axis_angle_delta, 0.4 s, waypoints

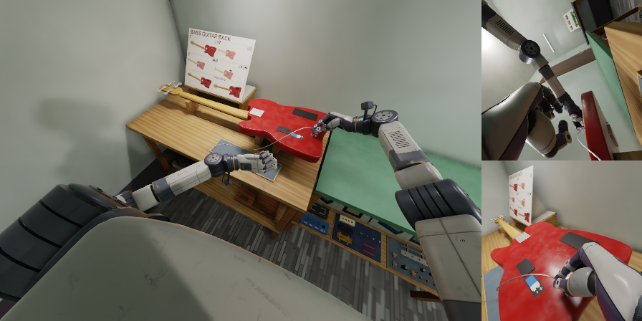R 724 -26 971, -35 68 -64, 89 46 0, 0, tips 15 41 125, 17 50 125, 7 45 63, -10 43 56, -22 42 51. L 521 94 950, 91 -41 -8, 38 89 -26, 5, tips 17 -32 106, 18 -61 108, 7 -44 74, -10 -40 66, -22 -39 59. Base. Head 26 53. Camera 116 31 1441, 54 26 -80, 44 -90 0

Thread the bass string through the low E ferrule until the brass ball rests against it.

right position: 0.2 -0.2 -0.2; rotation: 0.25 0.04 -0.97 5.0; thumb: 0.1 1.5 -0.5; index: 0.2 -1.3 -0.5; middle: 0.0 0.0 0.0; ring: -0.1 0.0 0.0; little: 0.0 0.0 0.0
left position: 0.0 0.1 0.0; rotation: -0.85 -0.02 0.52 0.1; gripper: 0.5; thumb: 0.0 0.1 0.1; index: 0.0 0.1 0.0; middle: 0.0 0.0 0.0; ring: 0.0 0.0 0.0; little: 0.0 0.0 0.0
base: 0.0 0.0 0.0
head: -0.1 0.0
